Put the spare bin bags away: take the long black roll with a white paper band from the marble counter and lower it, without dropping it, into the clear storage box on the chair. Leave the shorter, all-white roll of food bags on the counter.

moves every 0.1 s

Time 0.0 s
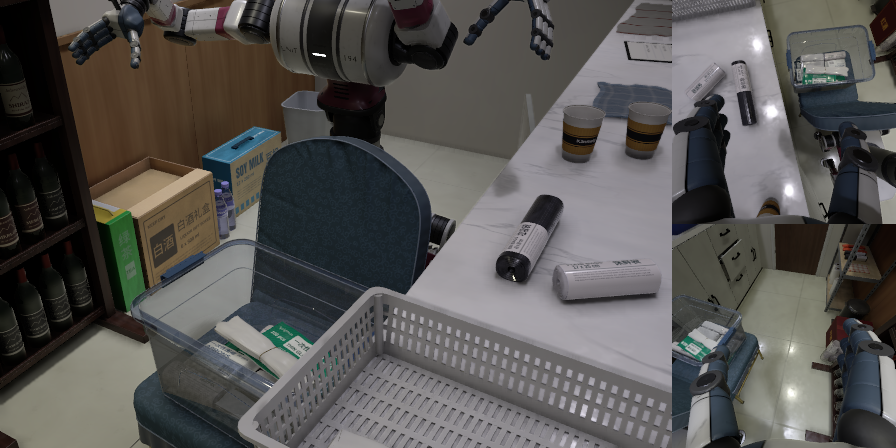C530 R365609643475552418403491524126t500425645i523574647m500574647r477574647e385620758 L578580562466584458430507571126t500576645i523426647m500426647r477426647e522533609

hold
L501502497499500500500
L503510486496501500500
L507523469492502499500e510501490
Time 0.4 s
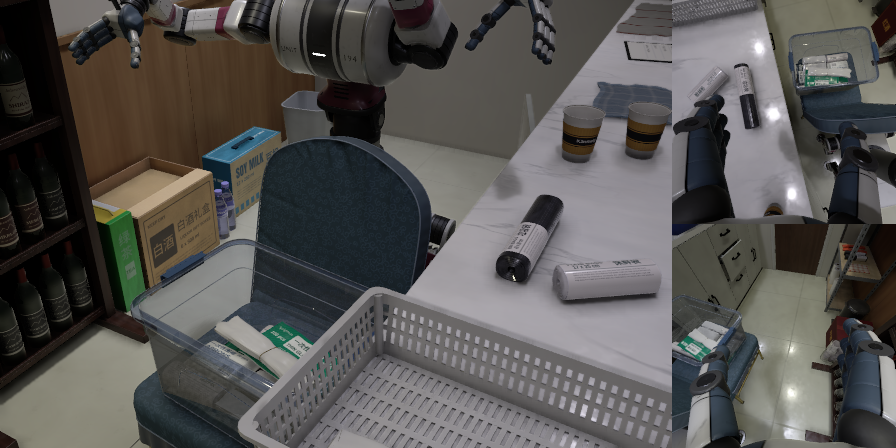C530 R365609643475552418403491524126t500425645i523574647m500574647r477574647e385620758 L579583558466582455430510571126t500576645i523426647m500426647r477426647e522534608

L510537452487501499500e517501485
L512549441483498499500e522502481
L513558440483494499500e525504478
L512563446485490499500e526506477
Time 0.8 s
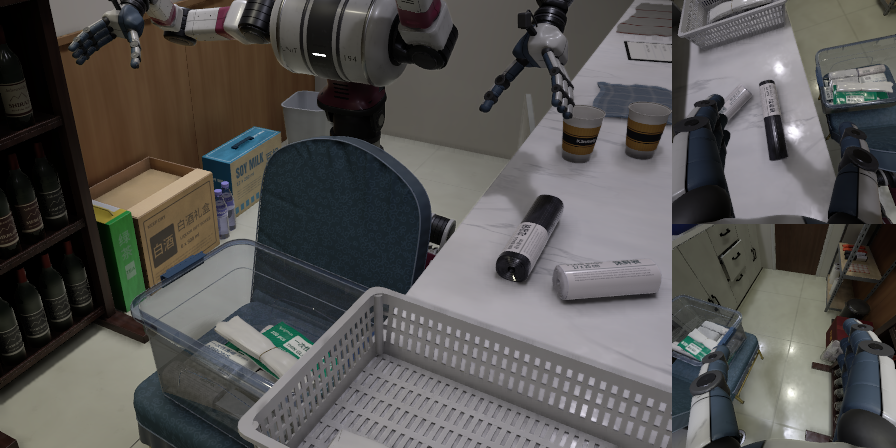C530 R365609643475552418403491524126t500425645i523574647m500574647r477574647e385620758 L584604534469571437428526564126t500576645i523426647m500426647r477426647e531535600

L511564458489486499500e525507479
L509559472494485499500e521507483
L506548485498486499500e516507487
L503532493499490499500e510504492
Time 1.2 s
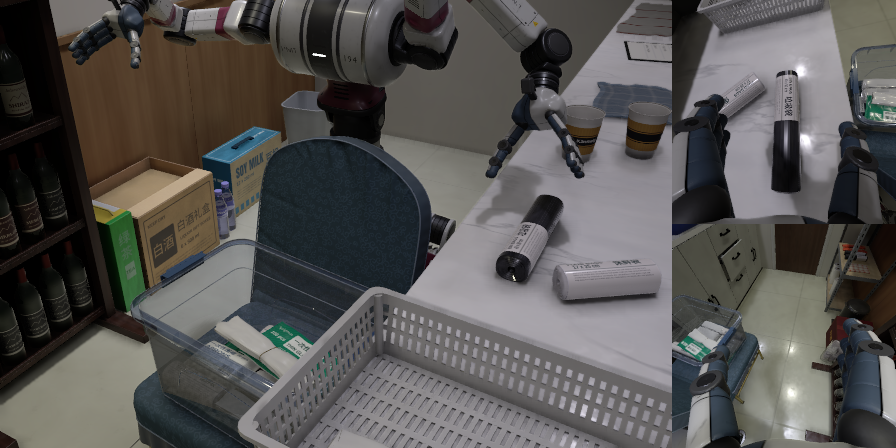C530 R365609642475552418403491524126t500425645i523574647m500574647r477574647e385620758 L588626523482566427418531548126t500576645i523426647m500426647r477426647e541538592

L501515498e505501497
L500505501
hold
hold
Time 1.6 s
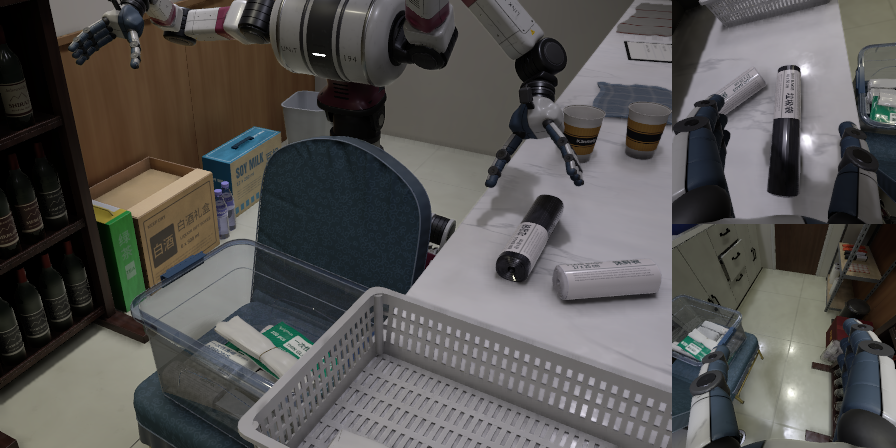C530 R365609642475552418403491524126t500425645i523574647m500574647r477574647e385620758 L588629523484566426417531546126t500576645i523426647m500426647r477426647e542538591

hold
L500503499t500494500i500506500m500506500r500506500
L500508497501500500500t500488500i500512500m500512500r500512500
L500515495t500488500i500512500m500512500r500512500
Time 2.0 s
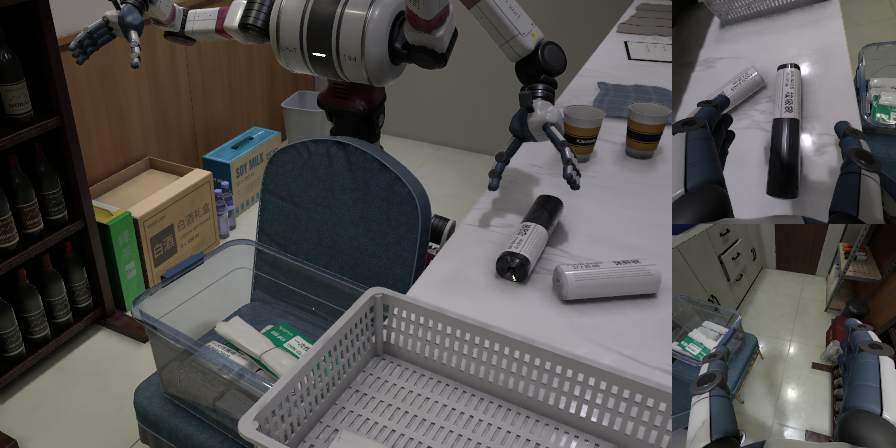C530 R365609643475552418403491524126t500425645i523574647m500574647r477574647e385620758 L588631522484566427417531546116t500568646i523434647m500434647r477434647e543539590

L500519494t500490500i500511500m500511500r500511500
L499521493t500493500i500511500m500511500r500511500
L499521492t500494500i500511500m500511500r500511500
L499520492t500494500i500511500m500511500r500511500
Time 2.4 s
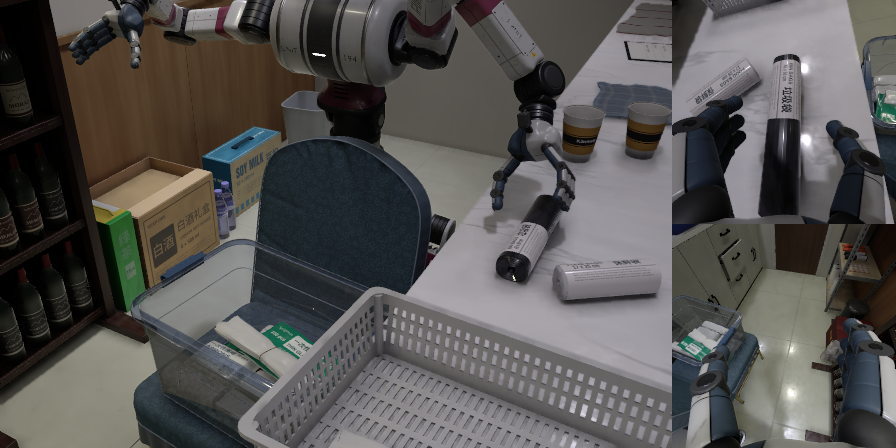C530 R365609643475552418403491524126t500425645i523574647m500574647r477574647e385620758 L587640519484566427417531546095t500560646i523447647m500447647r477447647e545544585

L500518493t500493499i500511500m500511500r500511500
L500516493t500492499i500511500m500511500r500511500
L500514493t500492500i500511500m500511500r500511500
L499513493t500491500i500512500m500512500r500512500e500511491
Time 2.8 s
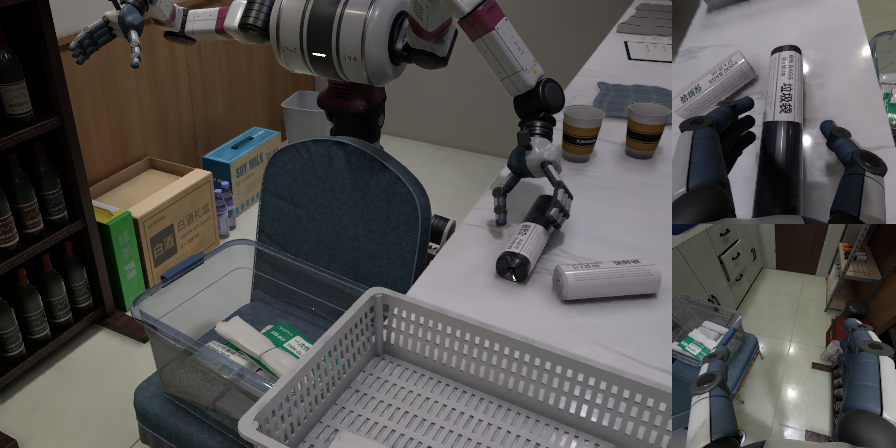C530 R365609643475552418403491524126t500425645i523574647m500574647r477574647e385620758 L587646516484566427417531546075t500552645i523460647m500460647r477460647e547549580

L499512494t500490500i500512500m500512500r500512500e498512491
L500511495t500490500i500512500m500512500r500512500e500509493
L500510495t500490500i500512500m500512500r500512500
L499508495t500489500i500512500m500512500r500513500
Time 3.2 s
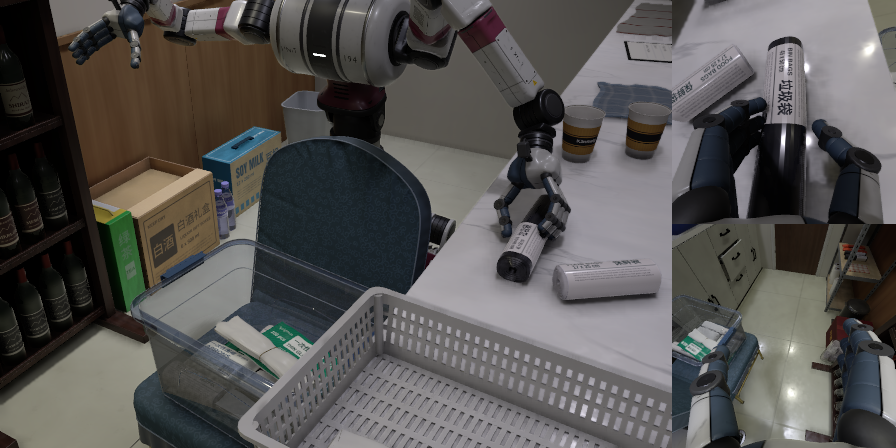C530 R365609643475552418403491524126t500425645i523574647m500574647r477574647e385620758 L588650513485566427417531546052t500542645i523473647m500472647r477469647e547553577

L498507496t500488500i500506500m500506500r500500499
L498507497t500488499i500505499m500506499r500498499
L498507497501500501500t500487499m500501499
L499506496t500496499m500504499r500504499
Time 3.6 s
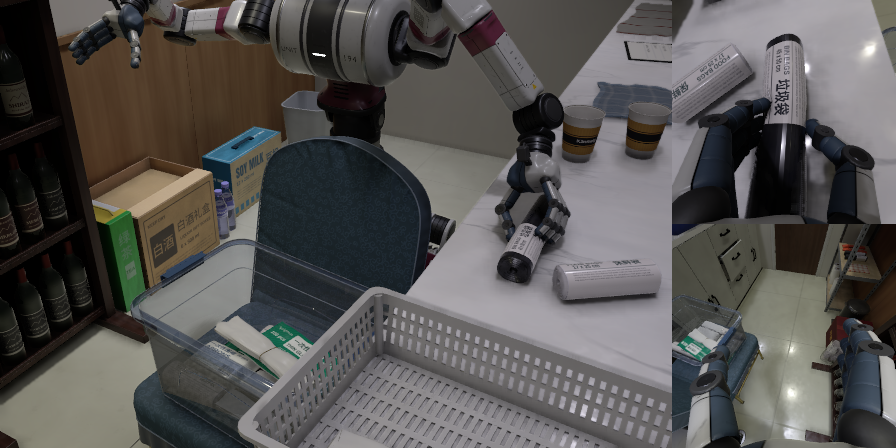C530 R365609643475552418403491524126t500425645i523574647m500574647r477574647e385620758 L587652513485566427416531545043t500533645i523476647m500472647r477468647e547554576

Lt500489497i500508498m500509498r500509499
L499505498t500482494i500513496m500514497r500514497
L499505498t500479494i500514496m500515497r500514497
Li500514496m500514497r500513497
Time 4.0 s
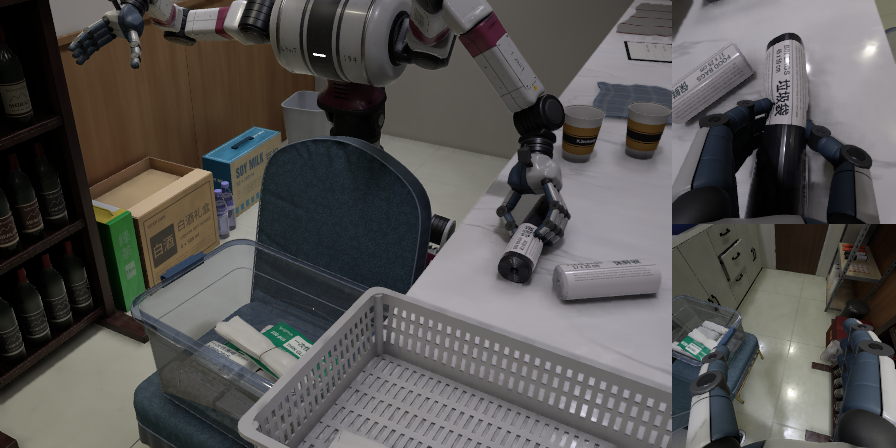C530 R365609643475552418403491524126t500425645i523574647m500574647r477574647e385620758 L588652512485566427416531545032t500526643i523478646m500476646r477474646e547555576

Lt500483495i500514497m500513497r500512498
Lm500513497r500512498
Lt500484495i500514497m500513497
Li500514496m500513497r500512497
Lt500484495i500514496m500513497r500512497
Li500514496m500513497
hold
Li500514496m500513497r500512497
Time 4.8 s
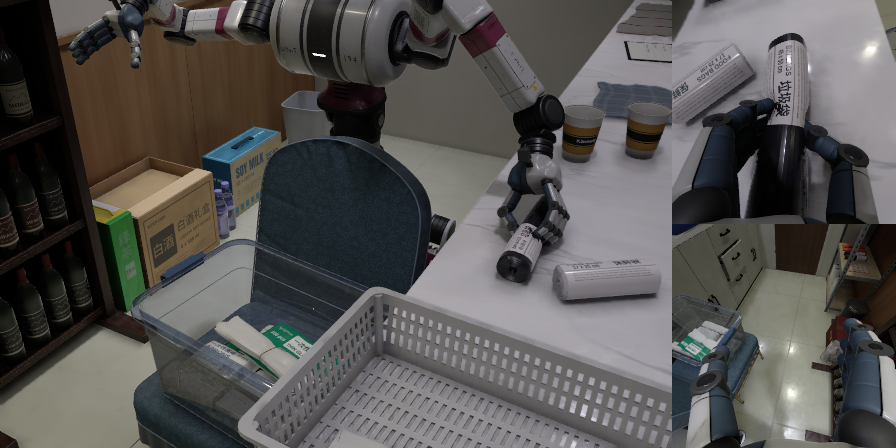C530 R365609643475552418403491524126t500425645i523574647m500574647r477574647e385620758 L588652512485566426416531545027t500523643i523481646m500479646r477476646e547555576

hold
Li500514496
L498502500r500512497
L498497501i500514496
L497489501t500484494
L497478501i500514496m500513496
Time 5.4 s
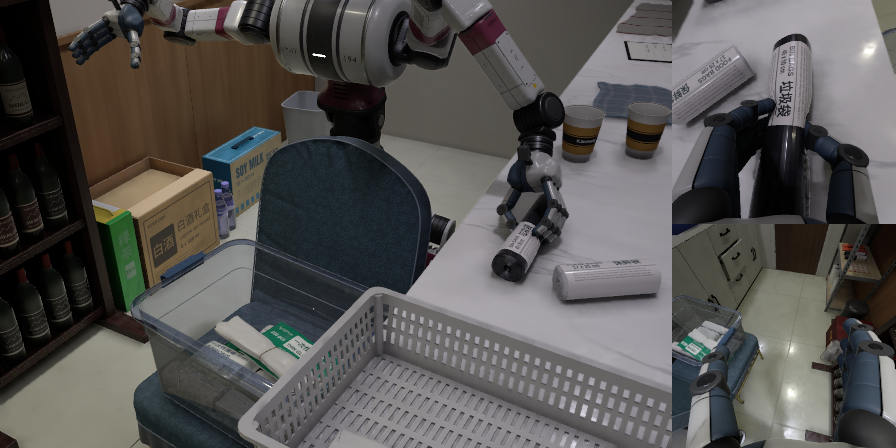C530 R365609642475552418403491524126t500425645i523574647m500574647r477574647e385620758 L587650512484567427416530546025t500524643i523482647m500481646r477478646e547553577

L496468502r500511497
L494465504e488478520
L494470504t500483494i500513495e487482518
L495480503r500511497
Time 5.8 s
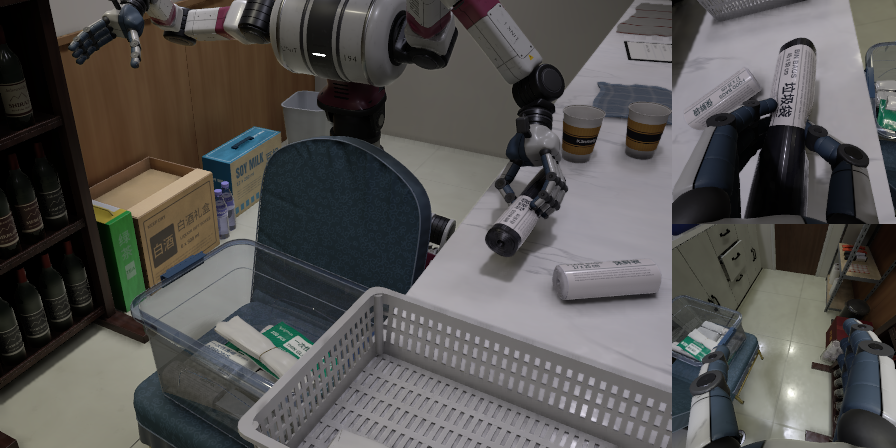C530 R365609643475552418403491524126t500425645i523574647m500574647r477574647e385620758 L585637513484567427416530546024t500523643i523483647m500481646r477478646e543544585

L497489502t500484495i500513496
hold
L499499500i500512496m500511497
Lt500484495
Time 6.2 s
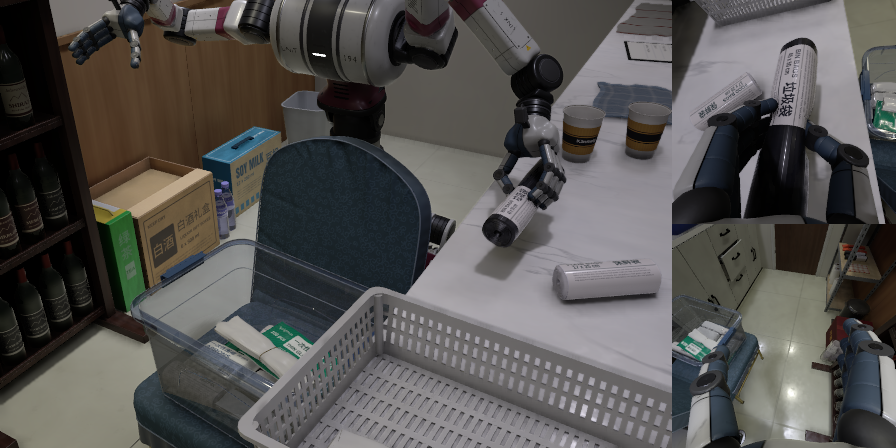C530 R365609643475552418403491524126t500425645i523574647m500574647r477574647e385620758 L584634514484567427416530546024t500524643i523484647m500482646r477479646e542543587

Lt500485495
Li500511496r500510498
Lt500486496m500510497
Li500510496r500509498
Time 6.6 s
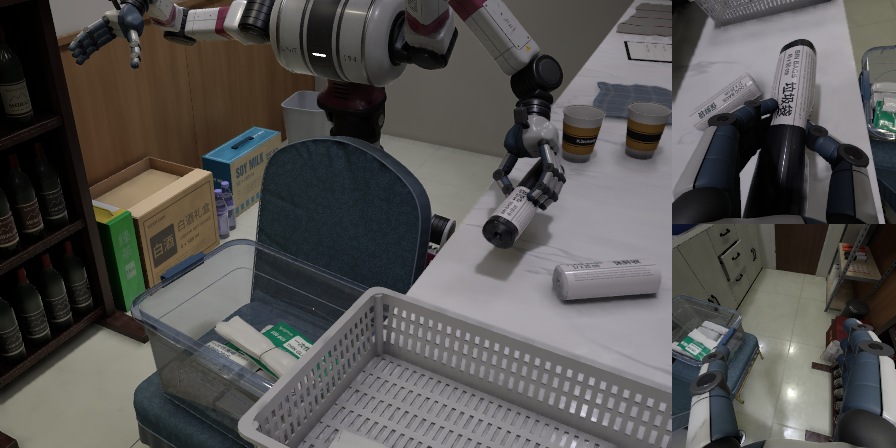C530 R365609643475552418403491524126t500425645i523574647m500574647r477574647e385620758 L584634514484567427416530546025t500524644i523484647m500482647r477478647e542543587

Lt500487496
Lm500509497
Lt500487496
Li500509497r500509498
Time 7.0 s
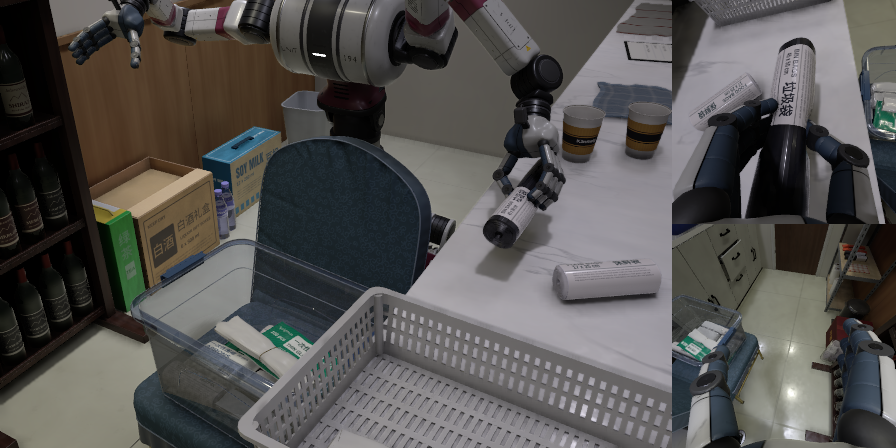C530 R365609643475552418403491524126t500425645i523574647m500574647r477574647e385620758 L584634514484567427416530546025t500525644i523484647m500482647r477478647e542543586

hold
hold
hold
hold
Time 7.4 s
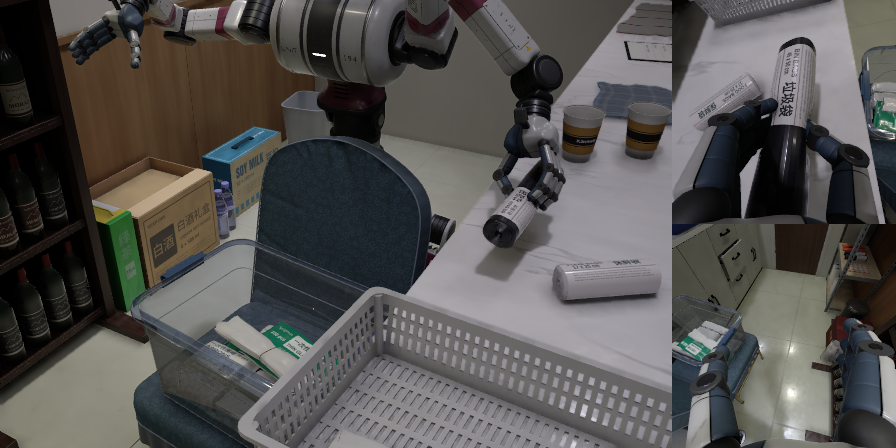C530 R365609643475552418403491524126t500425645i523574647m500574647r477574647e385620758 L584634514484567427416530546026t500526644i523484647m500482647r477478647e542543586

hold
Lt500487496
Lr500509497
L495499501500501500500
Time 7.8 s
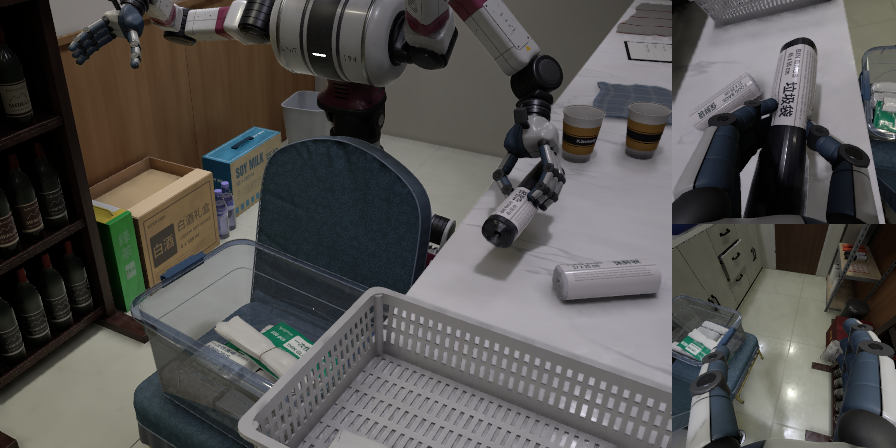C530 R365609643475552418403491524126t500425645i523574647m500574647r477574647e385620758 L584634514484567427416530546026t500526644i523484647m500482647r477478647e542543586

L488498501500502500500
L476498502500505500500
L464498503500508500500t500486496
L453498504500510500500
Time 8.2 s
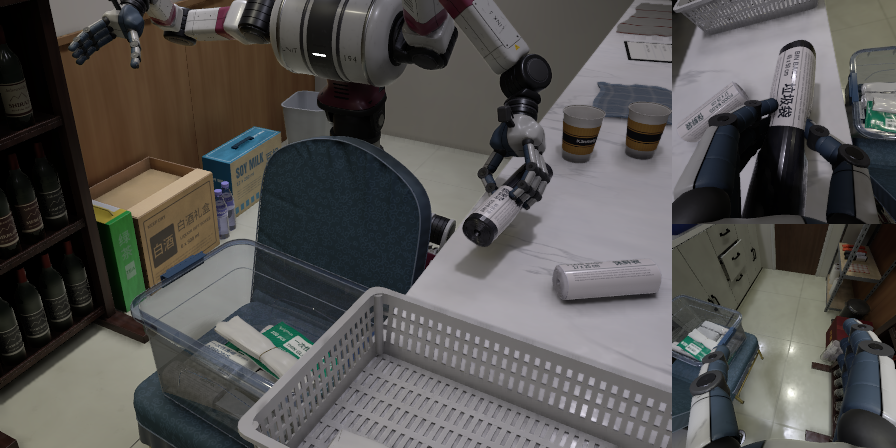C530 R366609642475552418403491524126t500425645i523574647m500574647r477574647e385620758 L574634514479567428420530551026t500526644i523485647m500482647r477478647e537542589

L447498504500511500500e473498513
L445499504500512500500i500509497e472501512
L445501504500512500500
L445503504500512500500
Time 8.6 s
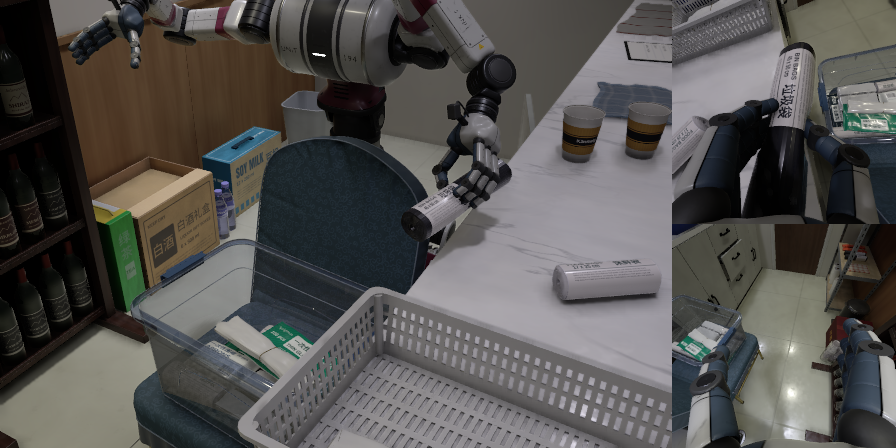C530 R365609642475552418403491524126t500425645i523574647m500574647r477574647e385620758 L551634516468567432429531564026t500526644i523485647m500482647r477478647e526541594

L445504504500512500500
L445506504500512501500
L445509504500512501500e477508508
L446512504500512500500
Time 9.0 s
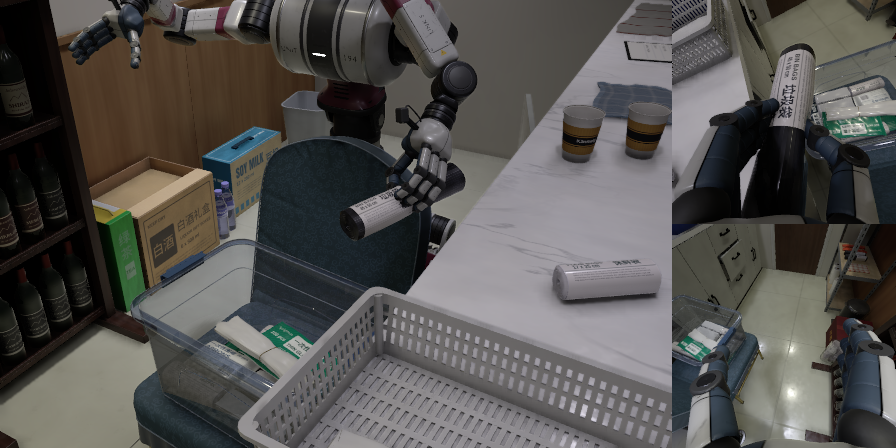C530 R366609643475552418403491524126t500425645i523574647m500574647r477574647e385620758 L527636517457566439441531575027t500526644i523486647m500482647r477478647e516544599

L446514504501512499500e489505504
L448518504501511499500e500501499
L450521503501511498500e504502494
L452526503502511497500e504505490
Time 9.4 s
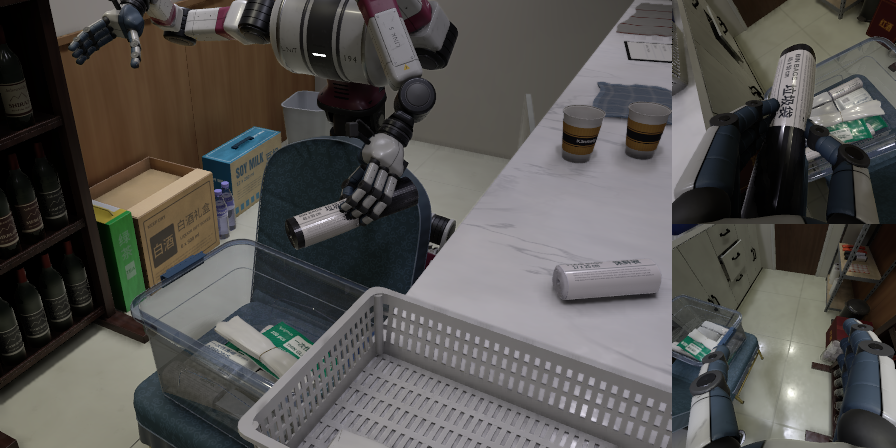C530 R366609643475552418403491524126t500425645i523574647m500574647r477574647e385620758 L505644519449568448455531584027t500526644i523486647m500482647r477478647e513546599

L453530503502510497500e503510486
L457534503502510496500e500516483
L460537503501510496500
L464541503501510495500e490527481
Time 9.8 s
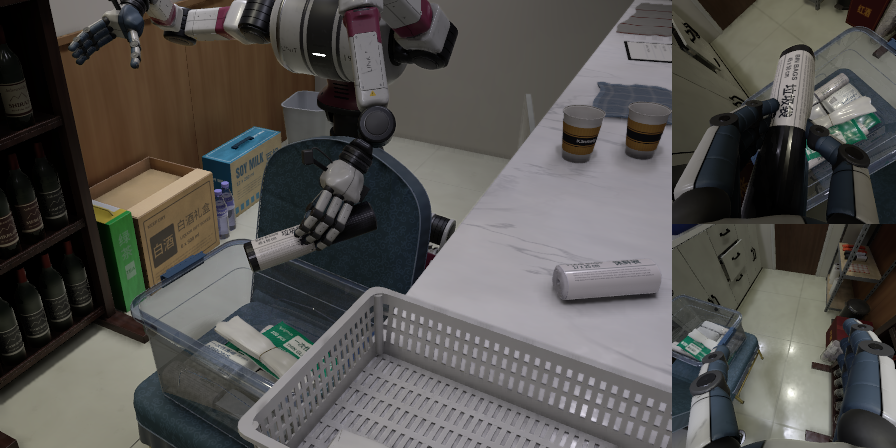C530 R366609643475552418403491524126t500425645i523574647m500574647r477574647e385620758 L486658520446573457470531590027t500526644i523486647m500482647r477478647e512552592

L467545503501510495500e495532478
L472547501501510495500e493535480
L476548501501510495500e488541483
L479552502501510495500e487545485
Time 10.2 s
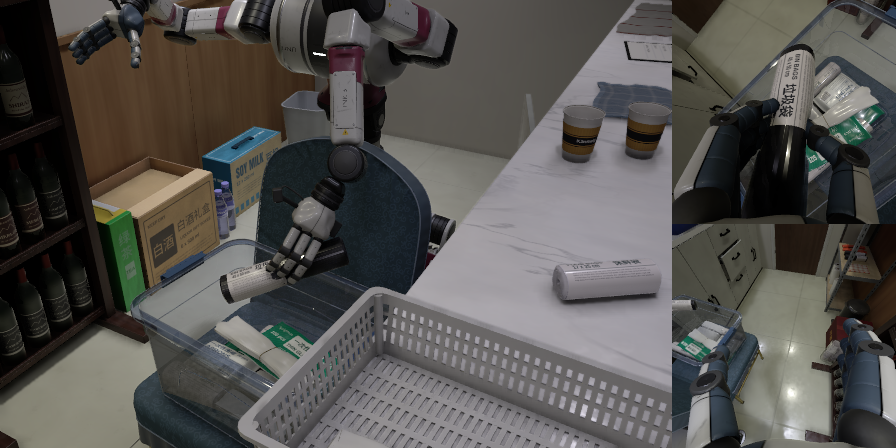C530 R366609643475552418403491524126t500425645i523574647m500574647r477574647e385620758 L473679521446577467486531594027t500526644i523486647m500482647r477478647e508567584

L481553501500510496500e489546487
L485553500500510496500e492548488
L488553501500510497500
L490554500499509498500
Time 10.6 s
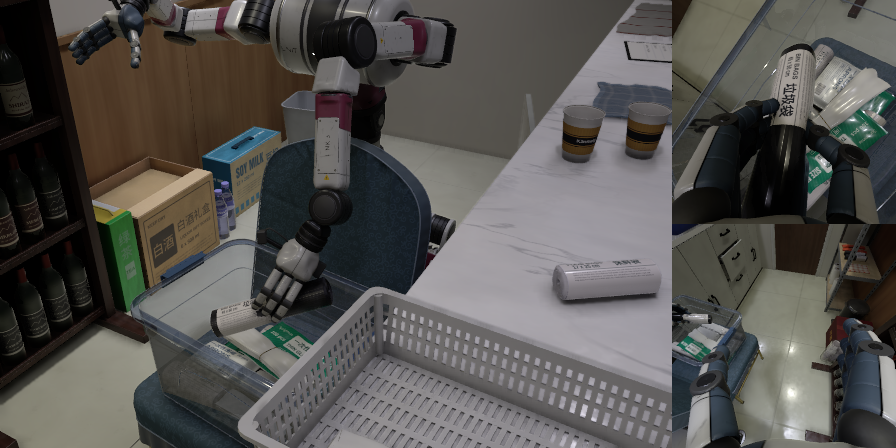C530 R365609643475552418403491524126t500425645i523574647m500574647r477574647e385620758 L466702522447581475502530595027t500526644i523486647m500482647r477478647e505588579

L492554500499508499500
L495550500500506499500
L496545500500504499500
L497538500499503500500
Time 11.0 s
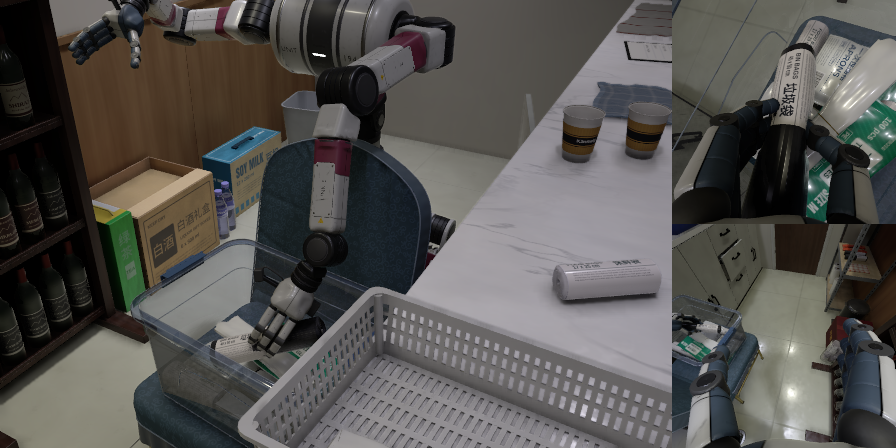C530 R365609643475552418403491524126t500425645i523574647m500574647r477574647e385620758 L463723522446582481512530595027t500526644i523486647m500482647r477478647e506610577

L499533500
L500529500
L500525500500501500500
L499522500
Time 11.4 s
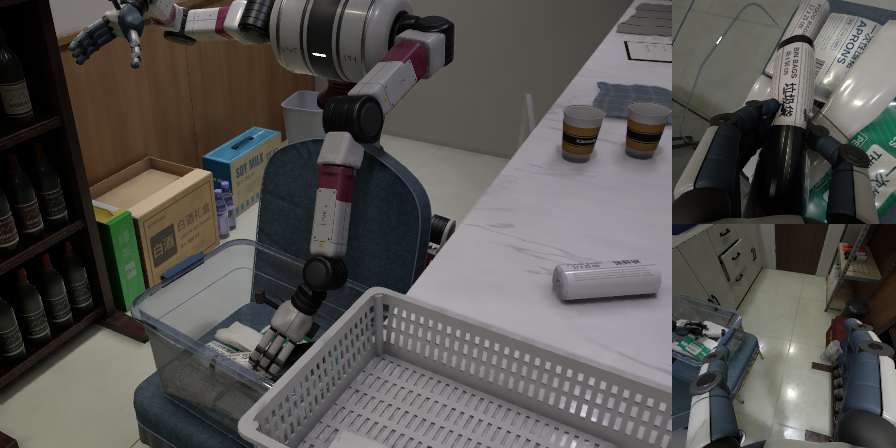C530 R365609643475552418403491524126t500425645i523574647m500574647r477574647e385620758 L463736522445582481514531594026t500526644i523486647m500482647r477478647e509625578

L499519500
L500517500
L500514500
L500510500
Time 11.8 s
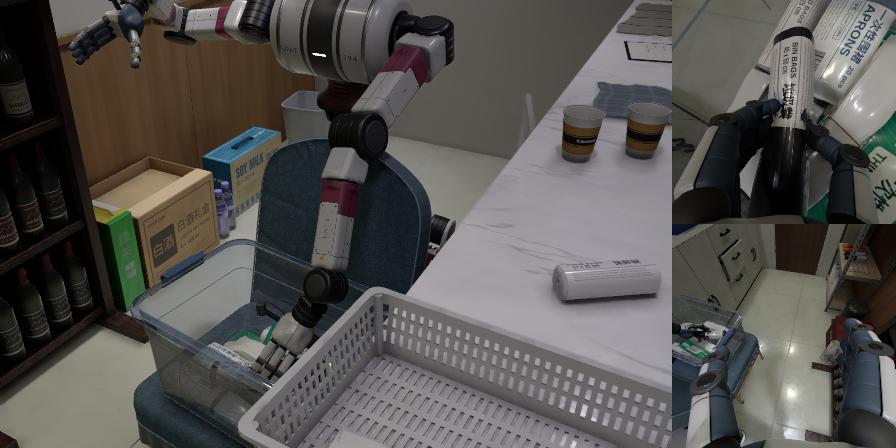C530 R366609643475552418403491524126t500425645i523574647m500574647r477574647e385620758 L463743522445581482514531594026t500526644i523487646m500483646r477478647e512634579

L499507500t500485496
hold
hold
hold
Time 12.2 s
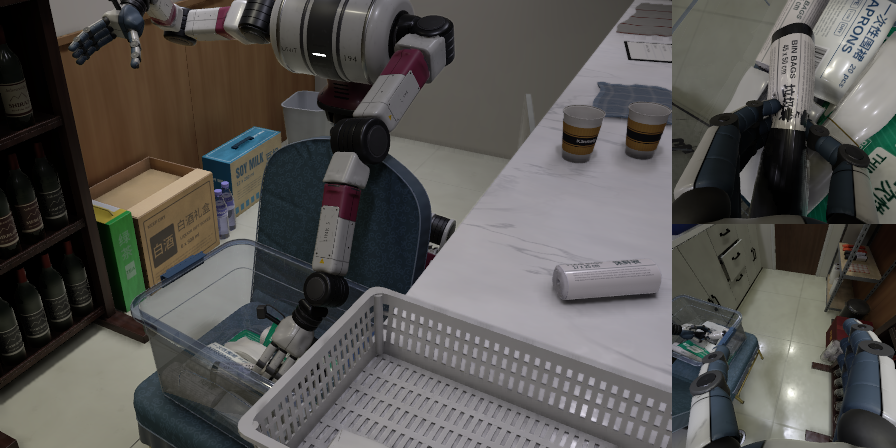C530 R366609643475552418403491524126t500425645i523574647m500574647r477574647e385620758 L463745522444581482514531594026t500526644i523487646m500483646r477478647e513636580

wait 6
Lt500486496
L500502501m500508498
Lt500493498i500498500m500501500r500502499
L500501500t500511502i500479503m500482502r500485501
L500498500t500526501i500466502m500467501r500477501
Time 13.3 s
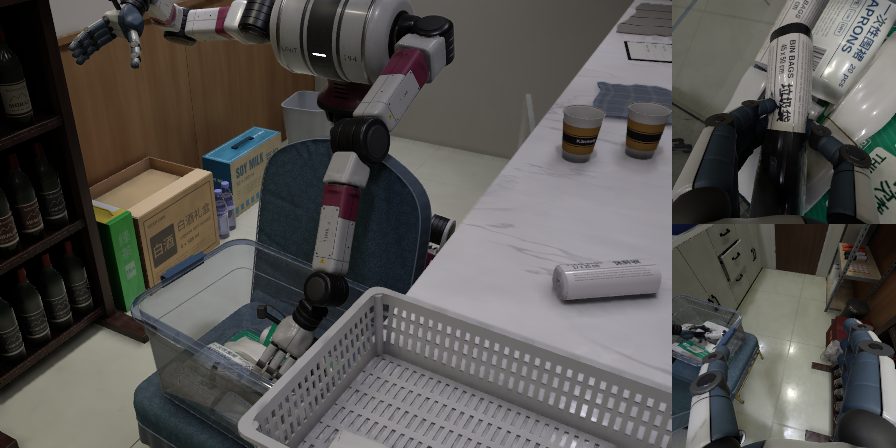C530 R366609643475552418403491524126t500425645i523574647m500574647r477574647e385620758 L463744522445581482514531594041t500532645i523479647m500474648r477469648e513636580

L499495500t500528500i500468502m500469500r500476500
L499487500t500526498i500470499m500472497r500476497
L500478501t500513499i500480497m500486498r500486498
L500468501t500505499i500491498m500495499r500494499
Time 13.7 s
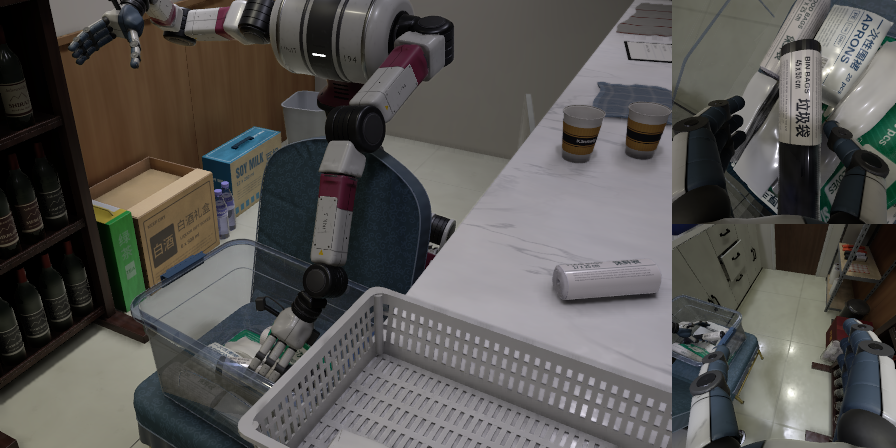C530 R365609643475552418403491524126t500425645i523574647m500574647r477574647e385620758 L463738522445581481514531594096t500557645i523445647m500444646r477445646e510629578

L501462501t500499500i500498499m500501500
L502456501
L504452502m500502500
L505450502
